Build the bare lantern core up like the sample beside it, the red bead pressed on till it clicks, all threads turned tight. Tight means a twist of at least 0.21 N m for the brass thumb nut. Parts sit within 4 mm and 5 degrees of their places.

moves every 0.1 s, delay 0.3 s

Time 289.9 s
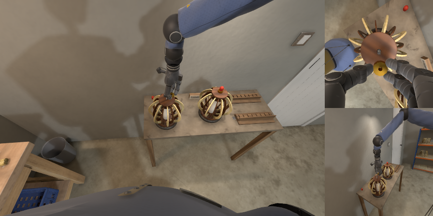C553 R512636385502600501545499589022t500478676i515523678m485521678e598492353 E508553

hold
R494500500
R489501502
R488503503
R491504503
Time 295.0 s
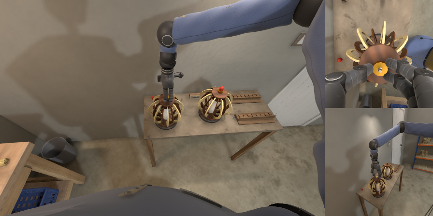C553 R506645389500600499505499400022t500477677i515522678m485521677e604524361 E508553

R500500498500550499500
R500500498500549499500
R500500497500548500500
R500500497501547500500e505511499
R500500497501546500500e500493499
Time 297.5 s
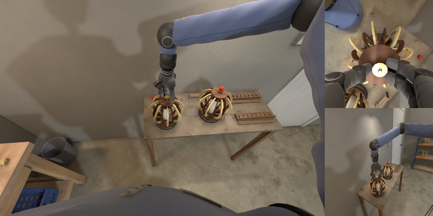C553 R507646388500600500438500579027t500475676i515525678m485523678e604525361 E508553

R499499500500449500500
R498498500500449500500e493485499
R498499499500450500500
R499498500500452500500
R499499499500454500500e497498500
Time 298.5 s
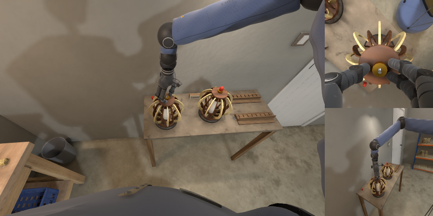C553 R507646389500600500436500423036t500470676i515529678m485528678e599512360 E508553

R498499499500449500500
R499498498500449500500
R499498498500449500500e490484497
R498499498500449500500
R498498499500449500500e488483497
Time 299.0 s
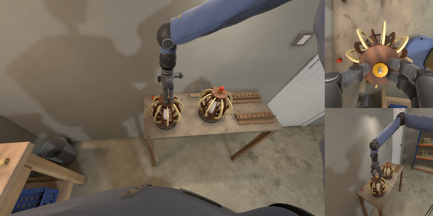C553 R506646389500600500523499403036t500470676i515529678m485528678e594503359 E508553

R498499498500450500500
R498498498500450501500e488483496
R499499498500449500500
R499498499500449500500t500502500i500497500m500499500
R499499498500448500500i500498500
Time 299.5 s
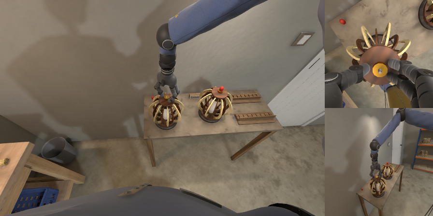C553 R506645389501600500592499460036t500470676i515529678m485528678e587494357 E508553

R500498498500447500500t500501500e485484495
R500498498500447500500t500504500i500495500m500496500
R499498499500447500500t500504500e482484495
R499499499500456500500t500504500i500495500m500496500
R499499499500474500500t500504500i500495500m500496500e497499500
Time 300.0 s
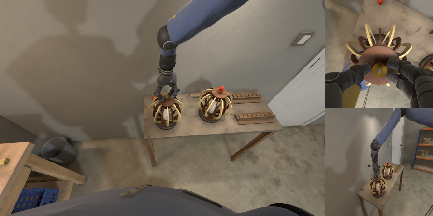C553 R506646388501600500586499550033t500471676i515527678m485527678e579485355 E508553

Rt500499500i500495500m500496500e509509503
R500499499500502500500i500499500m500500501e514513505
R499499499500516500500t500503499i500498499m500499500e515515506
R498499499500534500500t500508498i500496498m500497499
R498499499500546500500t500509497i500494498m500495498
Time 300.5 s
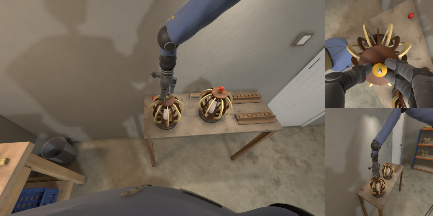C553 R507645389501600500541500591024t500475677i515521678m485522678e575481353 E508553

R498499500500551500500t500509497i500493498m500495498
R498499500500552500500e514520506
R498499500500553500500
R498499500500552500500
R499499500500552500500t500508498m500495499e513520504
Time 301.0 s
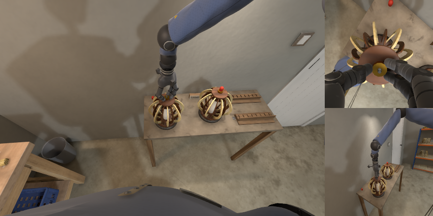C553 R506646388500600500586500552022t500476676i515520678m485521678e584489356 E508553

R499499500500552499500
R499499500500552499500
R499499500500552500500e512520504
R500499500500552500500
R500499499500552500500
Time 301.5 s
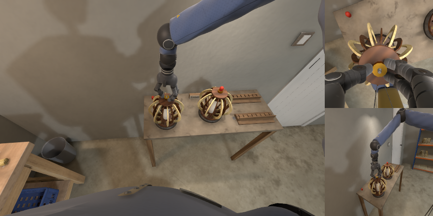C553 R506645389500600500592500461022t500477676i515520678m485521678e590498358 E508553

R500500499500552499500e509519503
R500500499500552499500
R499499499500552499500
R500499499501551500500e508518502
R500499499501548500500e503508501
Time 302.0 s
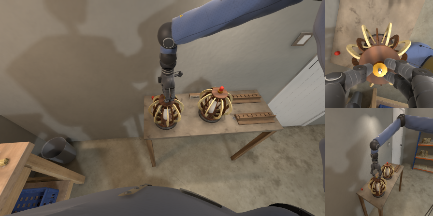C553 R506646389500600499522499402022t500477676i515520678m485522678e597508359 E508553

R500499499500545500500e503504500
R499499499500546500500
R499499499500548500500
R499499499500549500500e505517502
R499499499500550499500
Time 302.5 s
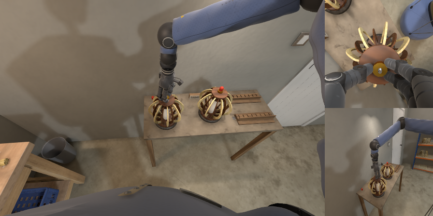C553 R507646389500600500438500421022t500477676i515520678m485522678e600514360 E508553

R499500498500550499500e503515502
R499499498500550500500
R499499498500550500500e507514500
R499500499500550500500
R498499499500550499500
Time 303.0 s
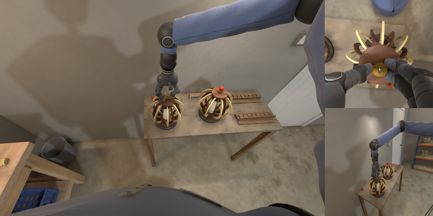C553 R507646389500600500400500499022t500477676i515521678m485522678e603521361 E508553

R498499499500550499500e504514501
R498500499500549500500
R498499499501549500500
R499499499501537500500e502509500
R499499499500518499500
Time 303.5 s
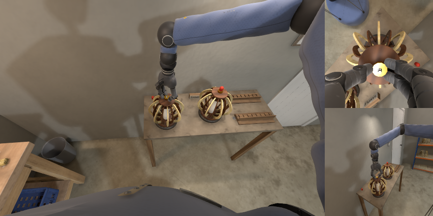C553 R507646388500600499437501578022t500477676i515520678m485521678e605529361 E508553

hold
R499499499500500500500
Rm500495498
R499499499500499500500t500504499i500497499m500498499
R499499499501497500500t500499500i500501500m500501500e498494500
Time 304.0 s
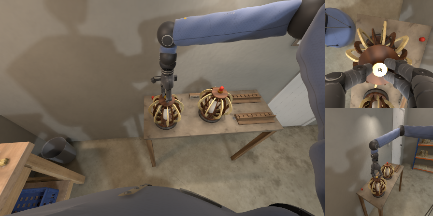C553 R507646388501600500484500599022t500477676i515520678m485521678e606532361 E508553

R499499499501486500500t500498500i500502500m500502500e496480499
R499499499500471500500t500497500i500503500m500503500e497476498
R499498499500461500500t500496500i500504500m500504500
R500498499500456500500t500495500i500506500m500505500
R500498500500453500500t500497500m500504500e497487499
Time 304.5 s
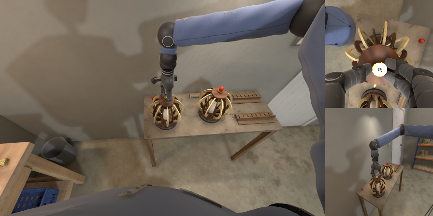C553 R507646388500600500477500597025t500475677i515522678m485522678e605528361 E508553

R500499500500451500500
R499499500500451500500
R499499499500451500500e495487499
R498499500501453500500
R498498500501454500500
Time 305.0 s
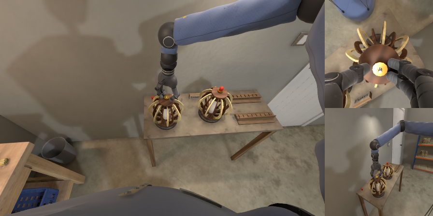C553 R507646388500600500414500551035t500470677i515528678m485528678e603520360 E508553

R499499499500455499500
R499498499500453499500
R498498500500451500500
R498498500500450500500
R498499500501449500500
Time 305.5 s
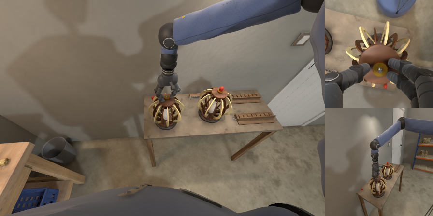C553 R507646389500600500405500469036t500470677i515529678m485528678e600513360 E508553

R498499499501448500500
R498498499500448500500e490484498
R498499499500448500500
R498498499501448500500
R498499498501448500500e488484497
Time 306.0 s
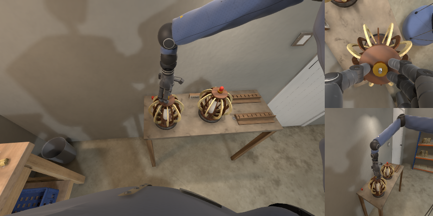C553 R507646389500600501467500406036t500470677i515529678m485528678e597507359 E508553

R498498499500449499500
R498498499500449500500
R498498499500448500500e488484497
R499499498500448500500
R498498498501448500500e485483496
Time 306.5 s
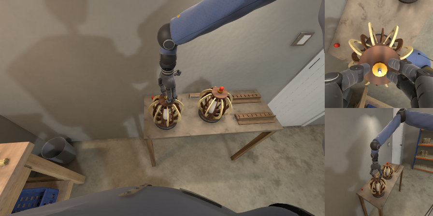C553 R506645389500600500557500418036t500470677i515529678m485528678e590497357 E508553

R499499498501448500500
R499498498500448500500t500503500i500497500m500497500
R499498498500449500500t500503499i500497499m500498500e483486496
R499499499500448500500t500503500i500496500m500497500
R499499499500448500500t500505500i500494500m500496500
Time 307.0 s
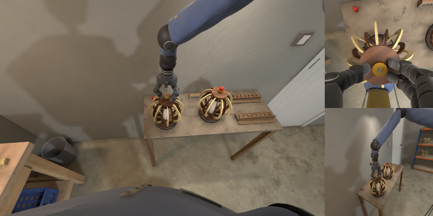C553 R506646389500600501600500497036t500470677i515529678m485528678e582487355 E508553

R499499498500448500500m500496500e481485495
R500498498501457500500t500505500i500494500m500496500
R500498498501475500500t500499500i500494500m500496500e497499499
R500499499500492500500t500502499i500498499m500499500e509509503
R500499500500503500500t500506498i500496498m500497499e514514506
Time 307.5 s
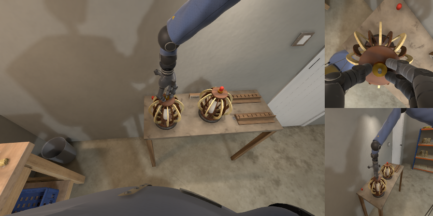C553 R506646388500600500561500579025t500476677i515523678m485524678e573479352 E508553

R499499499500515500500t500510497i500495497m500495498e514515506
R498499499500533500500t500508498i500496499m500497499
R498499500500546500500i500496499m500497499
R498499500500552500500t500508497i500495498
R499499500499553500500t500509497i500494498m500495499e516520507
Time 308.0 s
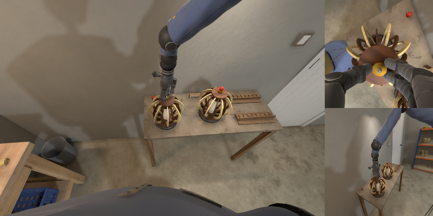C553 R507645388500600500550500587023t500476677i515520678m485521678e576480353 E508553

R499499500500552500500m500495498
R499499500500552500500
R499499500500552500500e515520505
R499499500500552500500
R499499500500552500500
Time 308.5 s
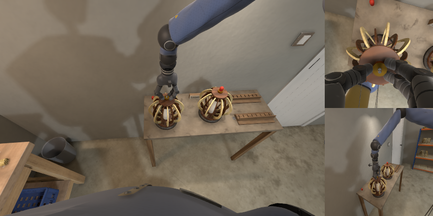C553 R506646389500600500599500515022t500477677i515520678m485521678e585490356 E508553

R499499500500552500500e512520504
R500499499500552500500
R500499499499552500500
R500499499499552500500e511518503
R500499499500552500500
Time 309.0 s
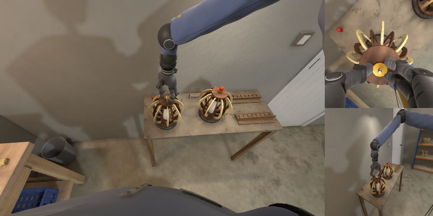C553 R506645389499600501570501429022t500477677i515520678m485522677e592499358 E508553

R499499499500552500500
R499499499500551500500e508520503
R499499499500551500500
R499499498500550500500e504514502
R499499498499548500500e502506501
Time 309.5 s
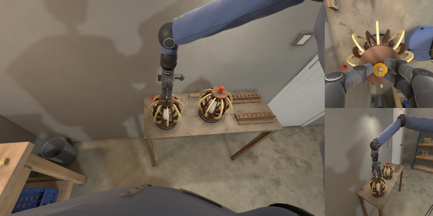C553 R507646389499600500484500401022t500477677i515521678m485522677e599509359 E508553

R499499498499545500500
R499499499500545500500e506512501
R499499498500547500500
R499499498500549500500
R498499499500550500500e506516501
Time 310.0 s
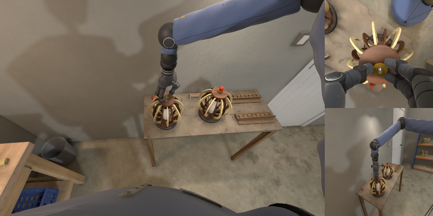C553 R507646389500600500414500450022t500477677i515521678m485522677e601515360 E508553

R498499499500550500500
R498499499500550500500e504514501
R498499499500550500500
R498499499500550500500
R498499499500550500500e506514500
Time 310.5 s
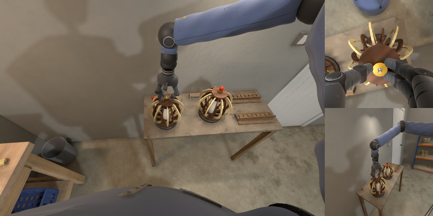C553 R507645388500600500406500535022t500477677i515521678m485522677e604522360 E508553

R498499499500549500500
R499499500500537500500
R499499500500518500500
hold
hold
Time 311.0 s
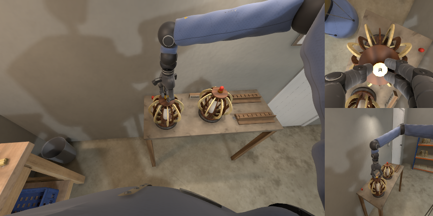C553 R506645388500600500469500595022t500477677i515521678m485522677e606529361 E508553

R499498500500498499500t500506498i500496499m500497499e499491500
R500498500500494499500t500502500i500499500m500499500e494482500
R500498500500480499500t500499500i500501500m500501500e494475499
R500498500500467500500t500498500i500502500m500503500
R500498500500459500500t500497500i500503500m500504500e496486499
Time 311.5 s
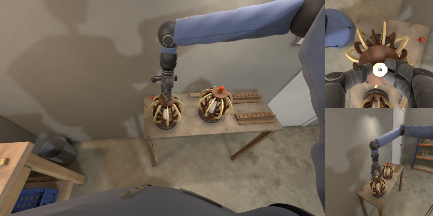C553 R506645388500600500484500599022t500477677i515521678m485521677e606529361 E508553

R500499499500454500500t500496500i500505500m500505500
R500499499500451500500t500496499i500505499e494486499
R499499499500450500500
R498498500500450500500i500502500m500502501e493486499
R499498500500451500500t500499500
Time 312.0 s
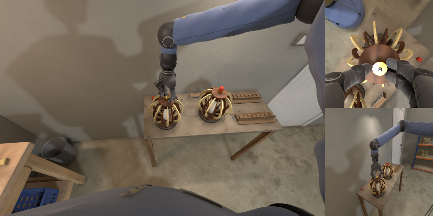C553 R507646388500600500433500574030t500473677i515525678m485525677e603520360 E508553

R499498500500453500500e499494499
R499499500501455500500
R499499500501455500500
R499499500500453499500
R498499499500450499500e490485499
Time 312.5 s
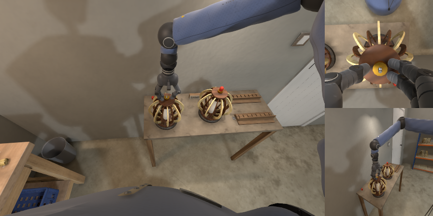C553 R507645389500600500400500495036t500470676i515528678m485529678e600513360 E508553

R497499499500449500500
R498498499500448500500e490484498
R499498499500448500500
R498498500500448500500e489482497
R498499499500448500500
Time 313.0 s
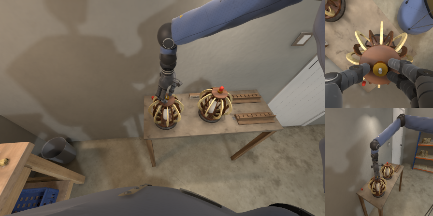C553 R507646389500600500440500420036t500470676i515528678m485529678e596506359 E508553

R497498499500448500500
R498498499500448500500e488485497
R498499499500448500500
R498499498500448500500e485483497
R499498498500449500500
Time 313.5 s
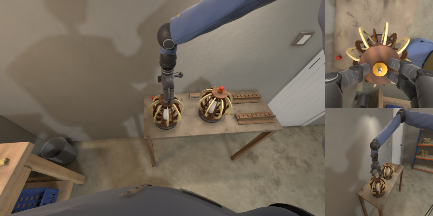C553 R506645389500600500530500405036t500470676i515528678m485529678e590497358 E508553

R499498499501449500500
R499499498501448500500e484484495
R498498498500448500500
R498498498500448500500i500499500m500498499
R499499498500448500500t500503499i500497499m500496499
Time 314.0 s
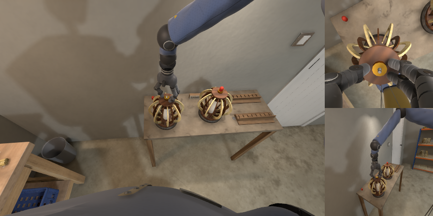C553 R506646389500600500595500467036t500470676i515528678m485529678e582488356 E508553

R500499498500448500500t500504500i500495500m500494500e480485495
R500498499500448500500i500495500
R499498499500449500500t500503501m500496501
R499499498500464500500t500504501i500495500m500495500
R499499498500483500500t500504500i500495500m500494500e501503501
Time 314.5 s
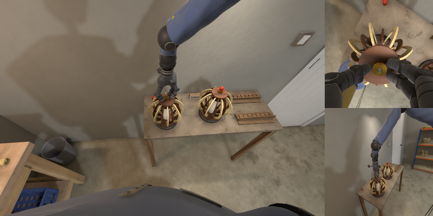C553 R506645388500600500582500558031t500472676i515526678m485525678e573479352 E508553

R500499499500498500500t500505500i500499500m500499499e511510504
R500499499500506500500t500503499i500498499m500497499e515514506
R499499499500522500500t500506498i500496499m500495498
R498499500500539500500t500509496i500493497m500492497
R498499500500549500500i500494498
